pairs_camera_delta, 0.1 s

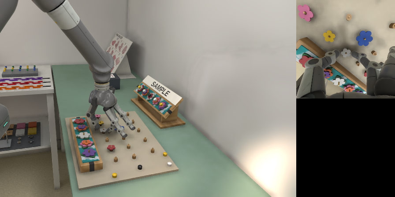R -193 122 1113, -4 93 37, 92 17 -35, 36, tips 0 -31 176, 30 125 157, 0 28 178, -30 118 163. Base. Camera 585, 7 -92 -38

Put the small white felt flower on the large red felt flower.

position x=+0 y=+4 z=+2 rotation rx=+0.1 ry=+0.0 rz=-0.1 grip=-9 thumb thumb_x=+0 thumb_y=+5 thumb_z=+0 index index_x=+0 index_y=+0 index_z=+0 middle middle_x=+0 middle_y=-5 middle_z=+0 ring ring_x=+0 ring_y=+7 ring_z=-6 | base forward=+0 left=+0 turn_left=+0.0
